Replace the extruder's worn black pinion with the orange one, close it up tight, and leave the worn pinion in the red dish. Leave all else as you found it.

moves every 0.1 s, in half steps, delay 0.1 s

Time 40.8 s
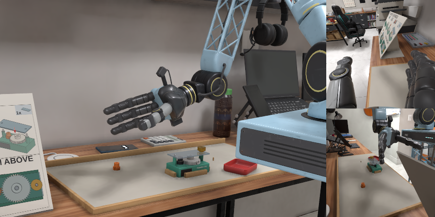C510 R480561523422533447448513584152t500408676i530590678m500590678r470590678e570429569

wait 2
B499500500
B498500500
B497500500
B496500500
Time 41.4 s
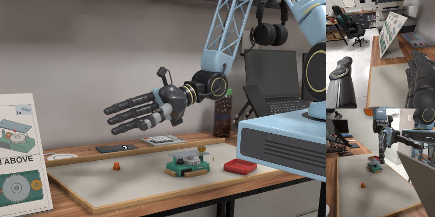C510 R481561523422533447448513584152t500408676i530590678m500590678r470590678e570429569

B494500500
B493500500
B493500500
B492500500
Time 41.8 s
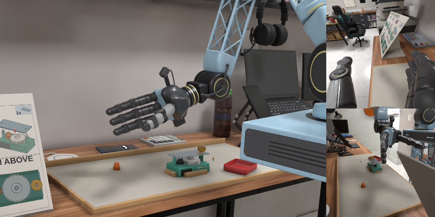C510 R483561521422533447448513584152t500408676i530590678m500590678r470590678e572429566

B491500500
B491500500
B490500500
B490500500
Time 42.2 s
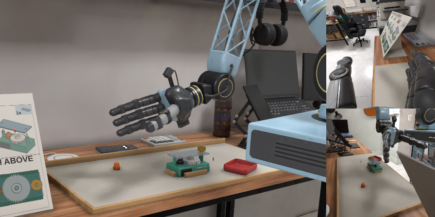C510 R485561519422533447448513584152t500408676i530590678m500590678r470590678e574429565

B489500500
B489500500
B489500500
B489500500
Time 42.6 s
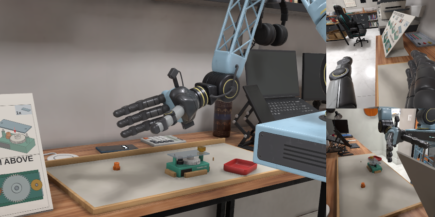C510 R489561516422533447448513584152t500408676i530590678m500590678r470590678e577429561

B489500500
B489500500
B490500500
B490500500
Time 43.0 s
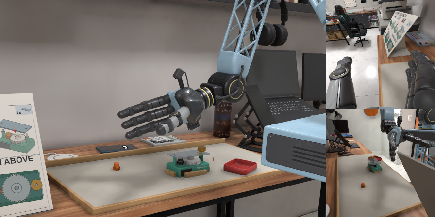C510 R492561513422533447448513584152t500408676i530590678m500590678r470590678e581429558

B490500500
B491500500
B492500500
B493500500
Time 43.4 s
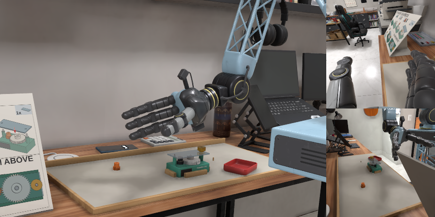C510 R495561510422533447448513584152t500408676i530590678m500590678r470590678e584429555

B494500500
B495500500
B495500500
hold
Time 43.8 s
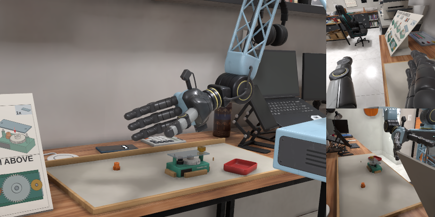C510 R496561508422533447448513584152t500408676i530590678m500590678r470590678e586429554

B498500500
hold
hold
B499500500
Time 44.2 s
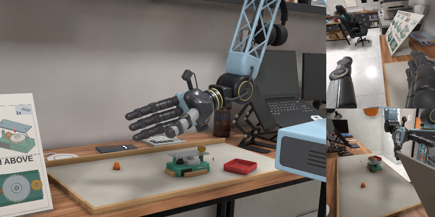C510 R497561508422533447448513584152t500408676i530590678m500590678r470590678e586429553

hold
B499500500
B499500500
B498500500
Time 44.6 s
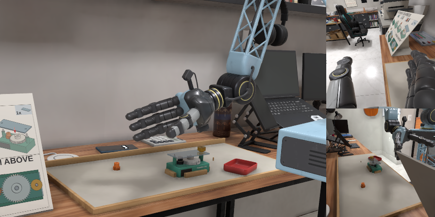C510 R497561507422533447448513584152t500408676i530590678m500590678r470590678e587429553

B497500500
hold
B497500500
B497500500
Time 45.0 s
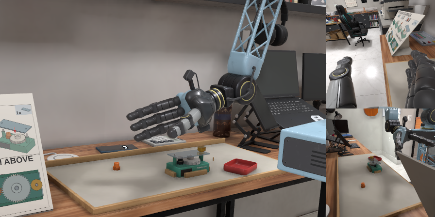C510 R498561507422533447448513584152t500408676i530590678m500590678r470590678e587429552

B496500500
B496500500
B496500500
B496500500
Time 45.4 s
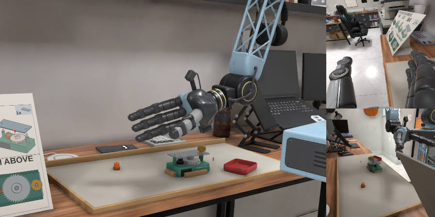C510 R499561506422533447448513584152t500408676i530590678m500590678r470590678e588429551

B495500500
B495500500
B495500500
B495500500
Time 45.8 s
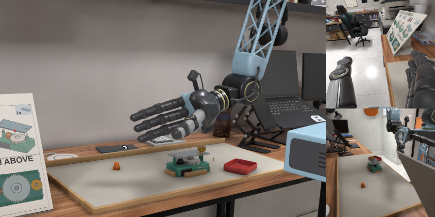C510 R501561504422533447448513584152t500408676i530590678m500590678r470590678e590429549

B495500500
B494500500
B501500500
hold
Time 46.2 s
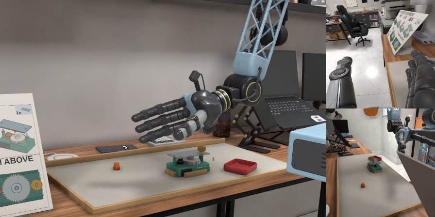C510 R501562503422533447448513584152t500408676i530590678m500590678r470590678e591429548

hold
hold
hold
hold
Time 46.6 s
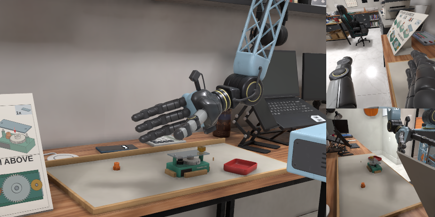C510 R501561503422533447448513584152t500408676i530590678m500590678r470590678e591429549

hold
hold
hold
hold
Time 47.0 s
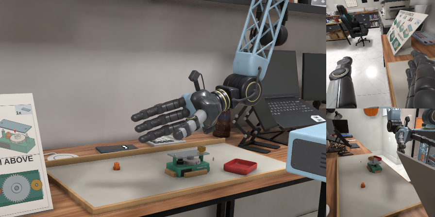C510 R501561504422533447448513584152t500408676i530590678m500590678r470590678e590429549

hold
hold
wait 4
B502500500
B505500500
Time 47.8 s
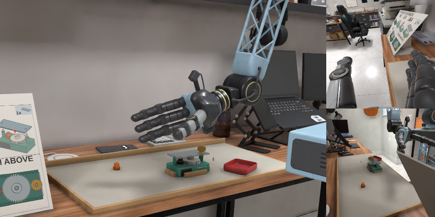C510 R501561504422533447448513584152t500408676i530590678m500590678r470590678e590429549

B506500500
hold
Ri500502499r500502499 B498500500
Ri500510495r500510495
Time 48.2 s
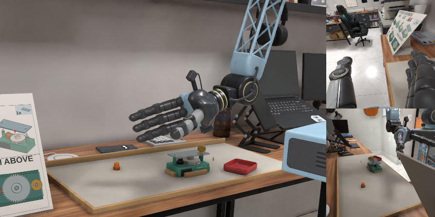C510 R500561505422533447448513584152t500408676i530590678m500590678r470590678e589429550

Ri500520490r500520490
Ri500523487r500523487
Ri500524484r500524484
hold
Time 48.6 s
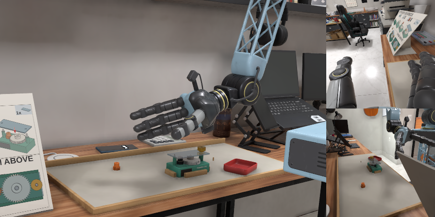C510 R500561504422533447448513584152t500407676i530616664m500590678r470616664e590429550

Ri500509492r500509492
Ri500503497r500503497
Ri500502498r500502498
R503498504497502496500i500503497r500503497
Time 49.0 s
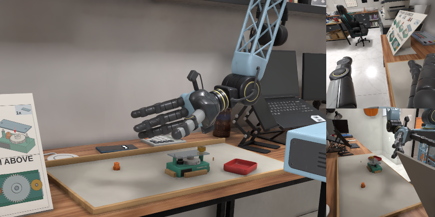C510 R500561504422533447448513584152t500407676i530621660m500590678r470621660e590429550

R505494509492504487500i500505496r500505496
R508490515487506476500
R511486523481508464500i500503497r500503497
R512484527480510458500
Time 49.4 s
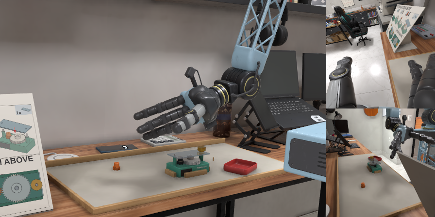C510 R502560507425539447453525585152t500407676i530625657m500590678r470625657e591425546

R514482528480514458500
R514482526482516458500e494454422
R514484528482518458500e488458421
R512484527484520458500e495464430
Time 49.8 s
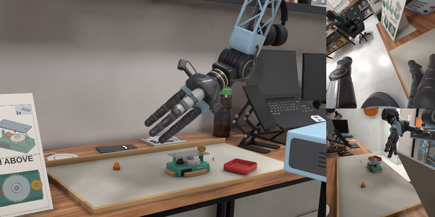C510 R505557514435555448477551583152t500407676i530625656m500590678r470625656e592413528

R514486530484522458500e502470439
R514486530486524457500e503474445
R514488530488528457500
R514488530488532457500
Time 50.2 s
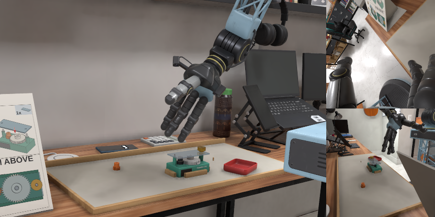C510 R508555519443567452505561579152t500407676i530625656m500590678r470625656e593409519

R516490532490532457500
R517494534493536459500
R516496532495540460500
R516496532495542462500
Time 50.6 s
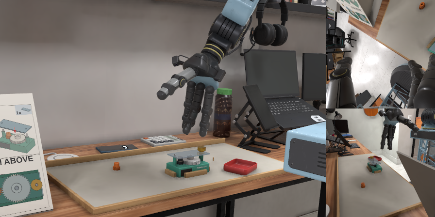C510 R512553527454579460543559568152t500407676i530625656m500590678r470625656e593405510

R517498534497544464500
R519502534500546466500
R519504534502550467500
R519508536502552471500
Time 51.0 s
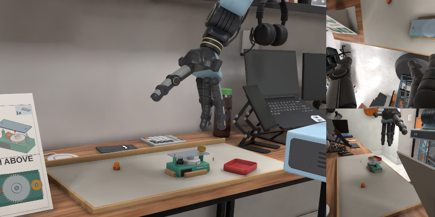C510 R516553534464589472576545546152t500407676i530625656m500590678r470625656e593402503

R519510536505554473500
R521514538507558477500
R521518538510562483500
R523522539510566487500
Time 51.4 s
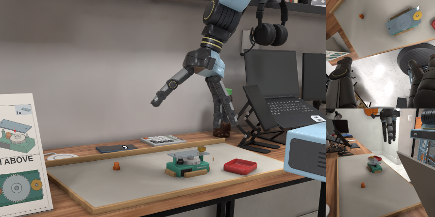C510 R520556543472595488595529511152t500407676i530625656m500590678r470625656e592402498

R526524541511568491500
R523526539511566494500
R521526536510562499500
R520524532508556501500
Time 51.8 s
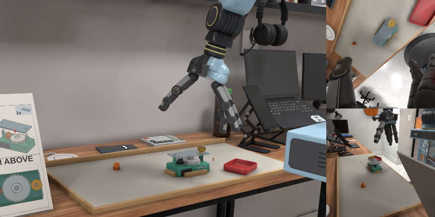C510 R525561552476597507591525467152t500407676i530625656m500590678r470625656e589402494

R518520526508546503500
R513516521509536505500
R510512515506526503500
R507508509504516501500
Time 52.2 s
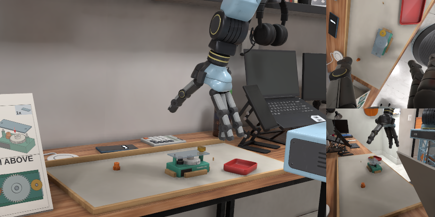C510 R528565558477595520575530440152t500407676i530625656m500590678r470625656e584403493

R503504504
R502502502500502500500
hold
hold
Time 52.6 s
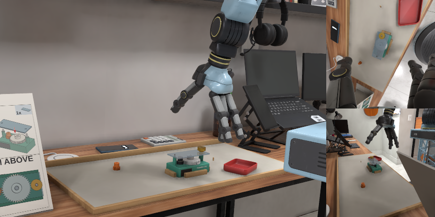C510 R529565558478595521573530438152t500407676i530625656m500590678r470625656e583403492

R500500502500502498500t500503500m500497500
R501502506497504496500t500506500m500494500
R501506508496506497500t500509500m500491500
R504508514495508495500t500510500m500491500
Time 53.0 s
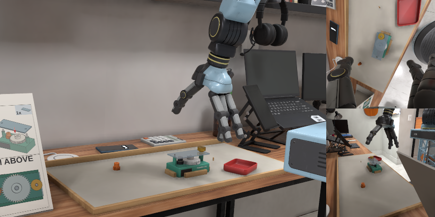C510 R529565559480596520572529437149t500412676i530625656m500585679r470625656e581403492

R504510518493510493500t500510500m500490500
R504510518493512493500t500508499m500490499
R505512520491512493500t500507499m500490499
R506512517491512493500t500506500m500490500
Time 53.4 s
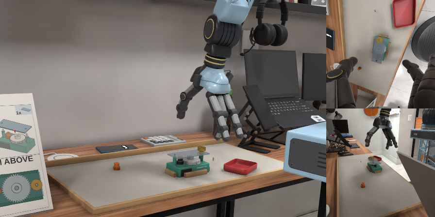C510 R530568563486598516567521429122t500425676i530625656m500570678r470625656e574406493

R505514520491512495500t500507500m500490500e461518507
R504514518491512495500t500507500m500489500e460520505
R502514518491510495500t500508500m500489500
R504516518493510495500t500508500m500489500
